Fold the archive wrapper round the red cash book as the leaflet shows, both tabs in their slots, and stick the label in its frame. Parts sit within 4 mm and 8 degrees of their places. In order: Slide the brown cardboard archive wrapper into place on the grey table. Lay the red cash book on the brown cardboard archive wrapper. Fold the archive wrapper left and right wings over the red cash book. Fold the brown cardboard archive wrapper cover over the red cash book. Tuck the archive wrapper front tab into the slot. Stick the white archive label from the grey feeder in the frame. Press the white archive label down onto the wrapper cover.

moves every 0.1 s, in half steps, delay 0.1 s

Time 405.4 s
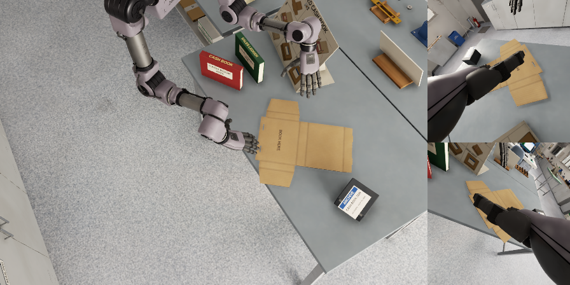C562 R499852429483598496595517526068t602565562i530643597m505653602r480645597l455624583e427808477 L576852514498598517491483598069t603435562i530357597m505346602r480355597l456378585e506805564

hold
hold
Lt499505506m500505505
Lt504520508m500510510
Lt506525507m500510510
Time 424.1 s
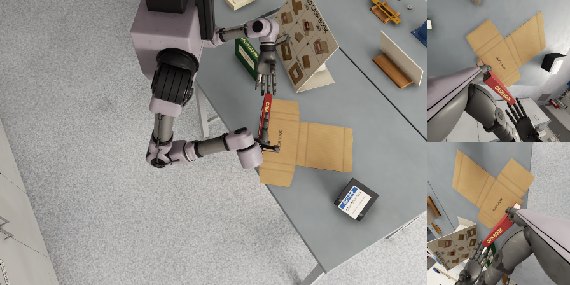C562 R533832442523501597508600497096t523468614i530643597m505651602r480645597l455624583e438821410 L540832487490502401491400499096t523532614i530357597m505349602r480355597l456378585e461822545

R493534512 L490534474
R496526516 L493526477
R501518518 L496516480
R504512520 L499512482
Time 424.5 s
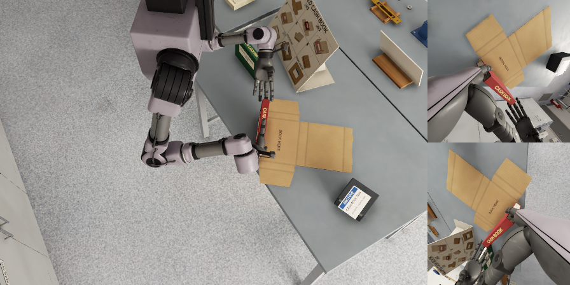C562 R531840441524501597508600497096t523468614i530643597m505651603r480645597l455624583e435820410 L539840486489502401491400499096t523532614i530357597m505349602r480355597l456378585e458822541

R504510520 L498512480
R503512524510500499500m500477517 L495512476490502503500
R502512529504500501500 L493510471496502501500
R504510532502500501500 L493510469498500501500
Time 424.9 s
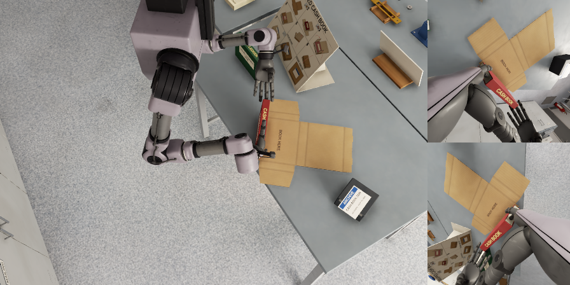C562 R531842441524507597507599491096t523468614i530643597m505643609r480645597l455624583e435820413 L539843486489507401490401494096t523532614i530357597m505356609r480355597l456378585e458822539

R503510530504498501500 L493510469496500501500
R502508529510498499500 L494506473492502500500
L494504475
hold
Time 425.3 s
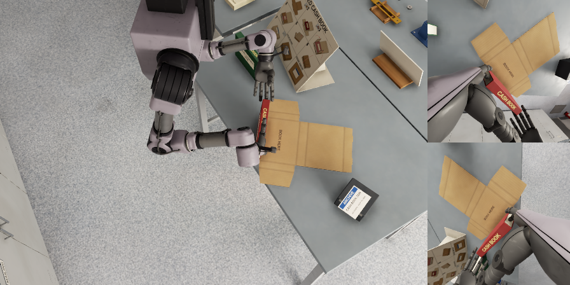C562 R531844442524516596505598483096t523468614i530643597m505640612r480645597l455624583e438822423 L539844485489516402489402485096t523532614i530357597m505360612r480355597l456378585e458822527

hold
R515502521 L508502477480500504500
R529502518518500499500 L521502475481500506500
R539502517 L531502472
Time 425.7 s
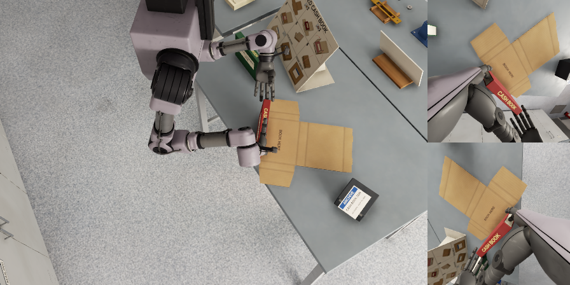C562 R533844442524516596505598483096t523468614i530643597m505640611r480645597l455624583e439822423 L540844485489516402489402485096t523532614i530357597m505360612r480355597l456378585e459822527

R543504516519498500500 L535504470483500505500
R544510514 L537508470
R550514512517500501500 L543512470483500505500
R552518511 L546518471483500507500
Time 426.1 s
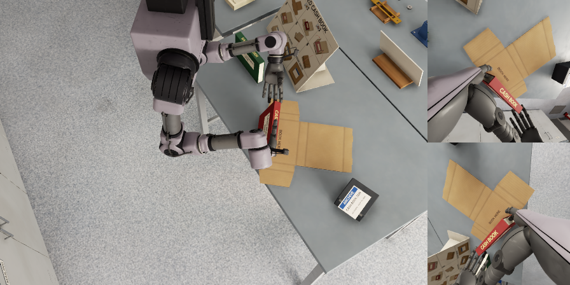C562 R542845440523515596504599483096t523468614i530643597m505642611r480645597l455624583e449824422 L550845483489516402491402485096t523532614i530357597m505357610r480355597l456378585e468824526

R554524511517500501500 L548524471
R551530509517500501500 L544532472485500507500
R547536511515502502500 L540536473
R543540512515502502500 L539538476487498506500
